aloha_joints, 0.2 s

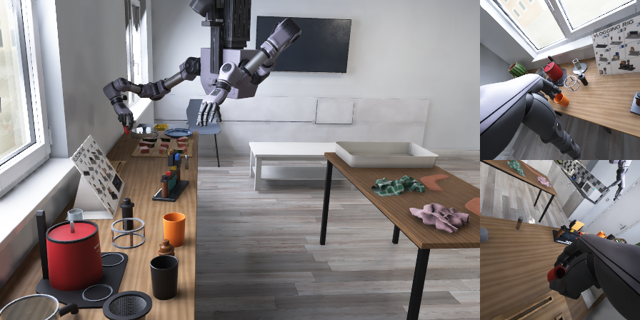R joints 6 59 108 98 -94 -69, 393 -404 245, 0 0 -100, -2 100 0, 23, tips 15 27 124, 22 65 126, 5 65 125, -12 42 56, -28 40 51. L joints -25 133 126 52 -26 88, 517 346 406, 0 0 -100, -100 0 0, 96, tips 15 12 123, 26 -105 124, 5 -106 125, -16 -106 122, -40 -102 103. Torso joints 774. Base. Camera 1772 1530 743, -75 -60 -28, -64 77 3
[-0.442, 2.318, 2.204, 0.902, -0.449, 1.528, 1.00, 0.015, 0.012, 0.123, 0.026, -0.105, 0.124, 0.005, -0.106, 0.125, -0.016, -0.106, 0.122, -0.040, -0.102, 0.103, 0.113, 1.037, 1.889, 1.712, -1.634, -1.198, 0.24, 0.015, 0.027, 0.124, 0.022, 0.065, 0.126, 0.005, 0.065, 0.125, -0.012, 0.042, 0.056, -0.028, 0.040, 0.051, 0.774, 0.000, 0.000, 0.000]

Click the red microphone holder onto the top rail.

[-0.439, 2.315, 2.204, 0.908, -0.452, 1.519, 1.00, 0.015, 0.012, 0.123, 0.026, -0.105, 0.124, 0.005, -0.106, 0.125, -0.016, -0.106, 0.122, -0.040, -0.102, 0.103, 0.112, 1.034, 1.892, 1.710, -1.634, -1.196, 0.09, 0.023, 0.076, 0.097, 0.020, 0.037, 0.113, 0.005, 0.041, 0.112, -0.012, 0.042, 0.056, -0.027, 0.040, 0.051, 0.774, 0.001, 0.015, 0.037]
